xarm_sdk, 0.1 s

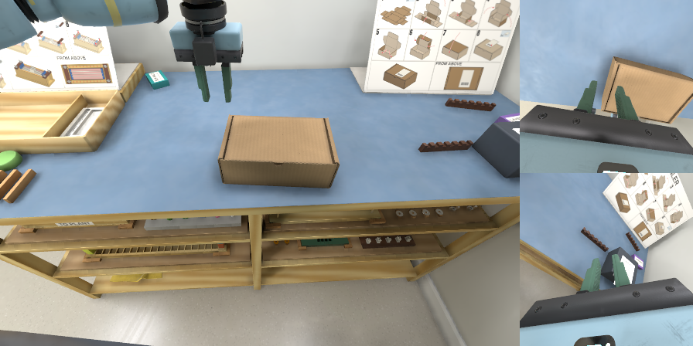R 509 -446 1050, 82 6 -57, 52 -47 71, 22. L 615 128 1031, 1 1 -100, 4 -100 0, 34. Base. Camera 205 7 1268, 66 5 -75, 8 -100 0
right.set_servo_cartesian([509.0, -445.8, 1050.2, 128.5, -24.7, 75.8])
right.set_gripper_position(170)
left.set_servo_cartesian([615.0, 127.9, 1030.5, -179.7, -0.5, 2.4])
left.set_gripper_position(262)
base.move(0.0, 0.0, 0.0)

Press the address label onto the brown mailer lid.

right.set_servo_cartesian([497.8, -496.2, 1046.6, 122.5, -16.8, 85.5])
right.set_gripper_position(193)
left.set_servo_cartesian([615.5, 127.4, 1030.0, -179.8, -0.5, 2.4])
